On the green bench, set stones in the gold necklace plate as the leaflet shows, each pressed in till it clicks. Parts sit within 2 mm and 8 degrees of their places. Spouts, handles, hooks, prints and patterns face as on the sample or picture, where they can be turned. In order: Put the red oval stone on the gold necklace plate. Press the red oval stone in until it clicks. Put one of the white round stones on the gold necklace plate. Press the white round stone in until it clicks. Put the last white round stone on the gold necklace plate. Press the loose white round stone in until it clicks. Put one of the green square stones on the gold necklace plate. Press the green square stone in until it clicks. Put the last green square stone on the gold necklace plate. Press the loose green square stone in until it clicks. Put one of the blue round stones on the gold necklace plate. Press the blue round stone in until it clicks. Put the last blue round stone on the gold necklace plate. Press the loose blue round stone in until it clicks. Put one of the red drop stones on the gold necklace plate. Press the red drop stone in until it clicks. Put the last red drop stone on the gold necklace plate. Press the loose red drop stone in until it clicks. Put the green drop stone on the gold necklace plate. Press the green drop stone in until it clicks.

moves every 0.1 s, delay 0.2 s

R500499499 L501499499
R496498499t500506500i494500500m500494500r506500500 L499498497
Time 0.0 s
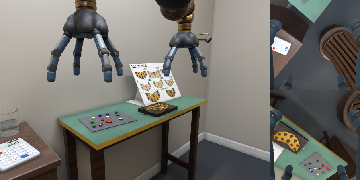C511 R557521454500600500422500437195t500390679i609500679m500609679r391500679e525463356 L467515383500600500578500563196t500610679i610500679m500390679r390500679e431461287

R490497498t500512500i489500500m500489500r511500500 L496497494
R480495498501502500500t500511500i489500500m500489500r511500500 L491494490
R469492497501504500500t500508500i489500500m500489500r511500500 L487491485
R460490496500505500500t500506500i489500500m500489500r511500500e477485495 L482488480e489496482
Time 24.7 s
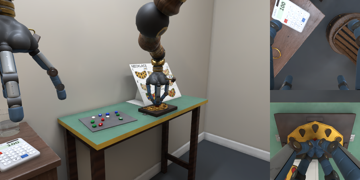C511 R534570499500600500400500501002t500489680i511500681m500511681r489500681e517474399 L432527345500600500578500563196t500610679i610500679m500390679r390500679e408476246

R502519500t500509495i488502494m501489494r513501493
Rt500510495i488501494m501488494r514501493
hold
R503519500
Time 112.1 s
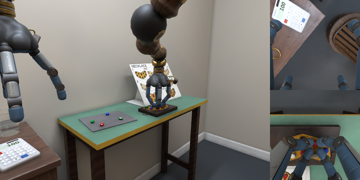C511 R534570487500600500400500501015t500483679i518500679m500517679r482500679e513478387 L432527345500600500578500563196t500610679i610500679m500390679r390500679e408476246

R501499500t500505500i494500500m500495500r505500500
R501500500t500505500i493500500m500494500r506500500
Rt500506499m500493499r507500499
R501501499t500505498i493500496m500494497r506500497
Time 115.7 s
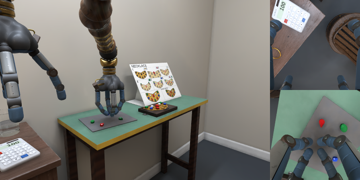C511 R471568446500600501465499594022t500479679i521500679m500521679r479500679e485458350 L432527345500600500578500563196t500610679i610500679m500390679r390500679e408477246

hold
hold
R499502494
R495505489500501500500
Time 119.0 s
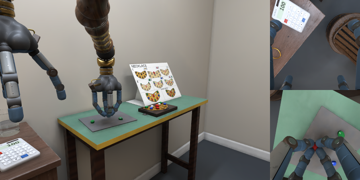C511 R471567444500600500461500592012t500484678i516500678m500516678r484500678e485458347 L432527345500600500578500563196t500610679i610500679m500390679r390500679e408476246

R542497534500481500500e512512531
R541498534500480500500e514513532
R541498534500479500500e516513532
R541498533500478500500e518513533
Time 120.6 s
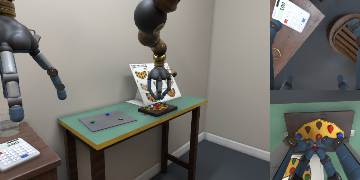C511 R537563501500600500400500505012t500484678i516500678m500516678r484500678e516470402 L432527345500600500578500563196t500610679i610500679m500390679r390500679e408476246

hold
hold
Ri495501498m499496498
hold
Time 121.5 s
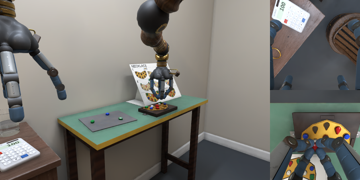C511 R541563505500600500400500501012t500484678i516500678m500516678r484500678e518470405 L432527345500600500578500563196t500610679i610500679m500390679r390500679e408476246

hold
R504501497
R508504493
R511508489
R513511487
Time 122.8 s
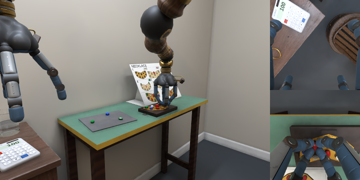C511 R546572499500600500400500501012t500484678i516500678m500516678r484500678e521476401 L432527345500600500578500563196t500610679i610500679m500390679r390500679e408476246

hold
hold
Rt500502499m500497498r503501498
Ri497500498r503501499
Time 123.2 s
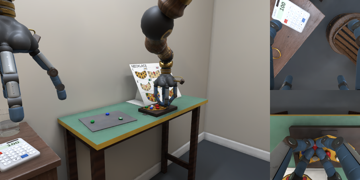C511 R546573499500600500400500502012t500484678i516500678m500516678r484500678e521476401 L432527345500600500578500563196t500610679i610500679m500390679r390500679e408476246

Rt500501500m500498499r502500499
Ri499500500m500499500r501500500
Rt500499500i501500500m500501500r500499500
Ri501500500r499500500
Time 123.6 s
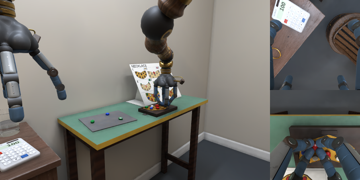C511 R546573499500600500400500502013t500484679i516500678m500516678r483500679e521476401 L432527345500600500578500563196t500610679i610500679m500390679r390500679e408476246

Rt500498500i502500500m500501500r498500500
Ri501500500m500501500
R501499499t500499500
R501495499i501500500m500501500r499500500
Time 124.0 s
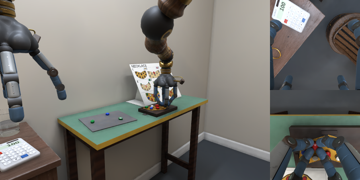C511 R546573499500600500400500502016t500482679i518500678m500518678r482500679e521476401 L432527345500600500578500563196t500610679i610500679m500390679r390500679e408476246

R501492499t500499500m500502500r499500500e497495503
R501493499
R501497499i501500500
hold
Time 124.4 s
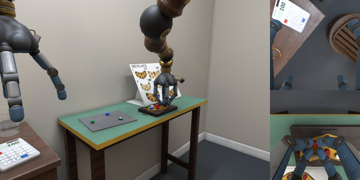C511 R546571499500600501400500501018t500481679i519500678m500519678r481500679e520475401 L432527345500600500578500563196t500610679i610500679m500390679r390500679e408476246

hold
R501498500t500505500i496500500m500496500r505500500
R501496500
R501496499t500505500i496500500r505500500
R500497499t500505500i495500500m500496500r505500500
Rt500505500m500496500r505500500
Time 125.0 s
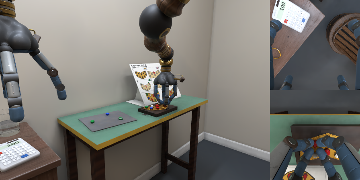C511 R546570499500600500400500502014t500484679i517500679m500517679r484500679e520475401 L432527345500600500578500563196t500610679i610500679m500390679r390500679e408476246

R501500499t500505500i495500500m500496500r506500500
R501501499t500505500i495500500m500495500r506500499
R501501499t500505500i494500500m500495500r507499499
R501502500t500505499i493500499m500494499r506499498
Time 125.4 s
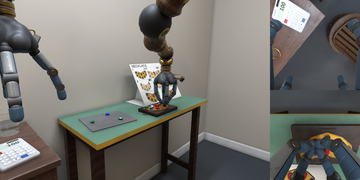C511 R546569499500600500400500501005t500489679i513500679m500514679r488501680e520475401 L432527345500600500578500563196t500610679i610500679m500390679r390500679e408476246

R501505500i495499498m500496498
R501508499t500507496i491499495m500492496r510499495
R501510499t500510495i487499493m500488494r514499493
R501514499
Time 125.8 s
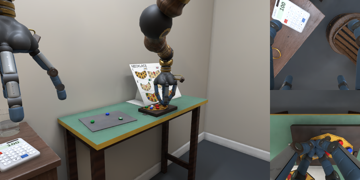C511 R546570499500600500400500502003t500490681i512501681m500513681r488501681e520475401 L432527345500600500578500563196t500610679i610500679m500390679r390500679e408476246

R501517499
R501518499
hold
hold
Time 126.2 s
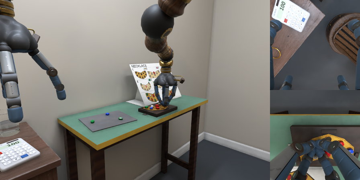C511 R546571499500600501400500502001t500491681i512501681m500511680r490502681e521475402 L432527345500600500578500563196t500610679i610500679m500390679r390500679e408476246

R501510499t500505498i494500497m500495497r506499497
R501503498t500501500i499500500m499500500r500500501e497499500
R500496499t500499500i501500500m500501500r499500500
R499490498t500498500i502500500m500501500r499500500
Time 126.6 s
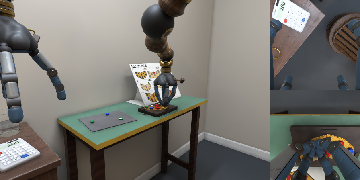C511 R546571499500600501400500502001t500491681i512501681m500512680r490502681e521475402 L432527345500600500578500563196t500610679i610500679m500390679r390500679e408476247

R495488496500499501500t500496499i502500499m501503500r497499499
R490489492t500493498i506499498m500507499r494499498
R479492486500498500500t500490498i508499498m500510499r491499498
R467495481500497500500t500493499i506499499m500507499e483499480
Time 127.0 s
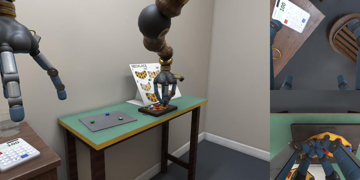C511 R545568499500600500400500501006t500488681i514501681m500514680r487502682e519475400 L432527346500600500577500563196t500610679i610500679m500390679r390500679e407477246

R459498478500496500500m500503500r495499500e481499476
R456500476500495500500r498499500e482500475
R456502475499495500500e484501474
R456501475499494500500e486500476
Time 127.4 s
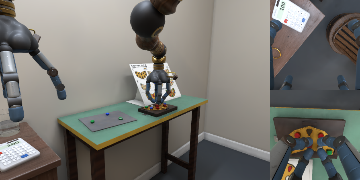C511 R532566492500600501400500497023t500479679i520500679m500521679r479501679e512475391 L432527345500600500577500563196t500610679i610500679m500390679r390500679e408476246

R456501476499494500500e488500477
R456501476500494500500e489499478
R457502476500494500500e489498479
R456502476500494500500e490497481
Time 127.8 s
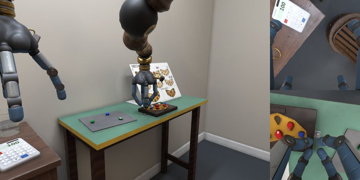C511 R512567481500600500401500488023t500479679i521500679m500521679r479500679e505475378 L432527345500600500578500563196t500610679i610500679m500390679r390500679e407477246

R456502476499494501500e491497482
R457501476499495501500e491496484
R462501479500496501500e492496487
R467500482500496500500e494495490
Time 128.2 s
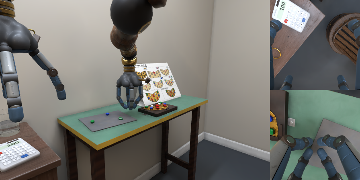C511 R492568470500600500402500479023t500479679i521500679m500521679r479500679e500475368 L432527345500600500578500563196t500610679i610500679m500390679r390500679e407477246

R477500487
R486500492
R494500496
R500499499500500501500
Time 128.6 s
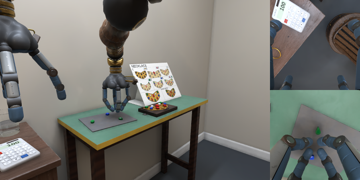C511 R478568462501600500403501474023t500479679i521500679m500521679r479500679e498473362 L432527345500600500578500563196t500610679i610500679m500390679r390500679e408476246

R502499500
hold
R502500499
R507503497
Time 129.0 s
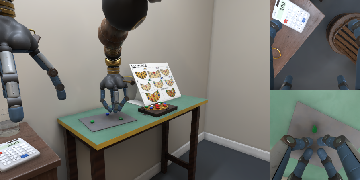C511 R476568461500600500403500474023t500479679i521500679m500521679r479500679e497473361 L432527345500600500578500563196t500610679i610500679m500390679r390500679e408476246

R512506494500501500500
R516510492500502500500
R516513492
R512515494500501500500
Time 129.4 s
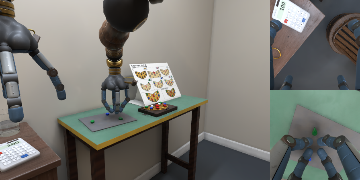C511 R478570460500600500403500475023t500479679i521500679m500521679r479500679e498475360 L432527345500600500578500563196t500610679i610500679m500390679r390500679e408476246

R506515497e503503504
R502511499
R501506500
R501502500
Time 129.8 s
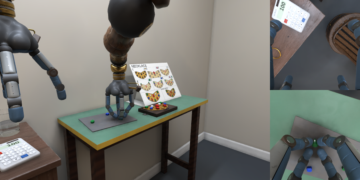C511 R483576457500600500403500476023t500479679i521500679m500521679r479500679e501478358 L432527345500600500578500563196t500610679i610500679m500390679r390500679e408477246

hold
hold
R501502500r500500499
Rt500504500i497500500m500497500r504500500
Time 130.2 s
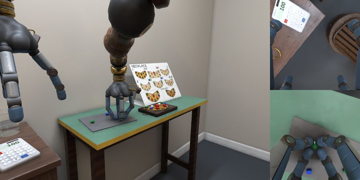C511 R483577457500600500403500476022t500479679i521500679m500521679r479500679e501478358 L432527345500600500578500563196t500610679i610500679m500390679r390500679e408477246

Rt500503499i497500499m500497499r503500499
Rt500505497i493500496m500493496r507500497
Rt500505498i493500497m500492497r507500497
Rm500494498r505500498
Rm500496499
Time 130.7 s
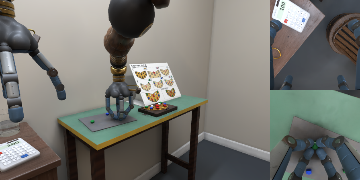C511 R483578457500600500403500476014t500483677i517500677m500517677r483500677e501478358 L432527345500600500578500563196t500610679i610500679m500390679r390500679e408477246

Rt500502499
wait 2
R501499499
R501497499
R502495500
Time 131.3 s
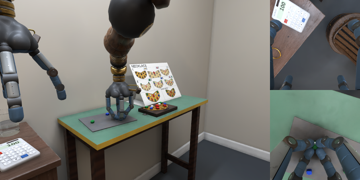C511 R483578457501600500403501476013t500484678i516500678m500516678r484500678e501478358 L432527345500600500578500563196t500610679i610500679m500390679r390500679e408477246

R502492500
R503490501500502501500
R505488501500506501500
R507488502500511500500
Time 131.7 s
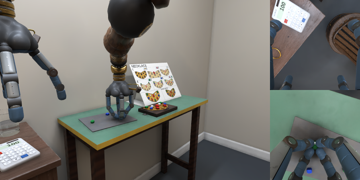C511 R483576457500600500403500476013t500484678i516500678m500516678r484500678e501478358 L432527345500600500578500563196t500610679i610500679m500390679r390500679e407477246

R510487503500516500500e491489505
R513488505499522500500
R516488506500526500500
R520490507500529500500
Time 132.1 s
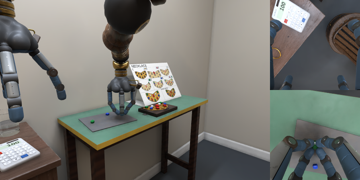C511 R485571458500600501401500488013t500484678i516500678m500516678r484500678e498475357 L432527345500600500578500563196t500610679i610500679m500390679r390500679e408476246

R523491508500532500500e492487512
R525493510500535500500e492485516
R526495510500537500500e494487517
R528497510499539500500e495488519
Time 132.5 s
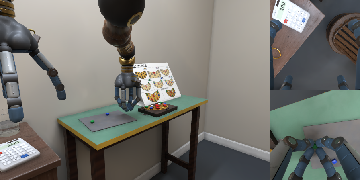C511 R493566461499600500407499536013t500484678i516500678m500516678r484500678e495470360 L432527345500600500578500563196t500610679i610500679m500390679r390500679e408476246

R528497511500540500500e496487521
R528498511500542499500e497486522
R527498511500543499500e498486523
R528498511500543500500e499487523
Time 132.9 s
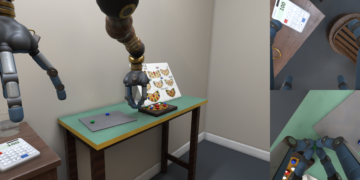C511 R505565466499600500442499582013t500484678i516500678m500516678r484500678e492464367 L432527345500600500578500563196t500610679i610500679m500390679r390500679e408477246

R528498510500543500500e500487524
R528498510500543500500e501486525
R528498511500543500500e503487525
R528499511500542500500e505488525
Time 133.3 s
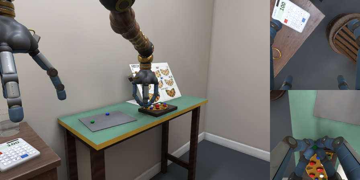C511 R516564471500600500505500600013t500484678i516500678m500516678r484500678e491458377 L432527345500600500578500563196t500610679i610500679m500390679r390500679e408477246

R528499511500541500500e506489525
R527498511500539500500e507489525
R528498510500537500500e508491524
R527498510500534500500e509492523
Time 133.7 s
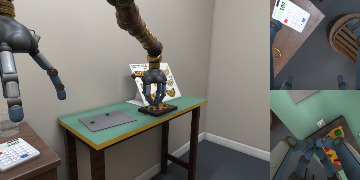C511 R528564476500600500564500577013t500484678i516500678m500516678r484500678e493452388 L432527345500600500578500563196t500610679i610500679m500390679r390500679e408476246

R526499510500531499500e510493522
R523499509500528500500e510493520
R520499508501525500500e509494517
R517499505500521500500
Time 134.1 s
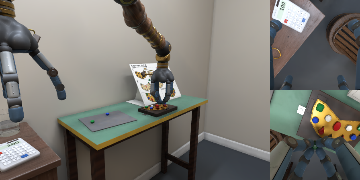C511 R539564481500600500594500534013t500484678i516500678m500516678r484500678e496448398 L432527345500600500578500563196t500610679i610500679m500390679r390500679e408477246

R513498504500516500500
R510499503500509500500r503500499
R506499502500504500500
R504499501i495499498
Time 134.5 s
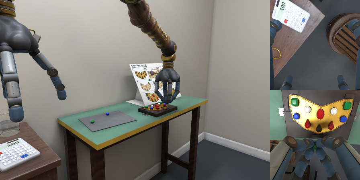C511 R546563484500600500600500502013t500484678i516500678m500516678r484500678e499446404 L432527345500600500578500563196t500610679i610500679m500390679r390500679e408476246

hold
hold
hold
R498502503
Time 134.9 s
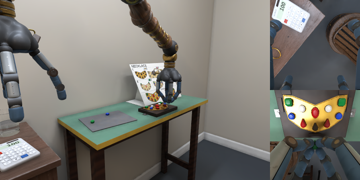C511 R548563485500600500600500498013t500484678i516500678m500516678r484500678e500446405 L432527345500600500578500563196t500610679i610500679m500390679r390500679e408476246

R494504506
R490507511
R489511513
R491513510
